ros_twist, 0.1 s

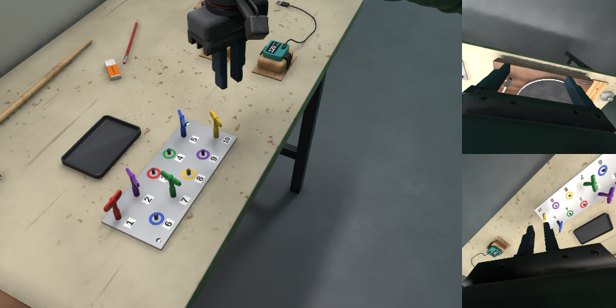R 876 -365 150, -1 0 -100, 43 90 0, 20. L 753 200 212, 0 0 -100, 0 100 0, 110. Camera 632 128 576, 29 -60 -74, -90 -44 1

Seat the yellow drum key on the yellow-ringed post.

right_twist: {linear: {x: 0.060, y: 0.012, z: -0.147}, angular: {x: 0.04, y: -0.01, z: -0.42}}
right_gripper: {position: 0.020}
left_twist: {linear: {x: 0.000, y: 0.001, z: 0.000}, angular: {x: 0.00, y: 0.00, z: 0.00}}
left_gripper: {position: 0.110}
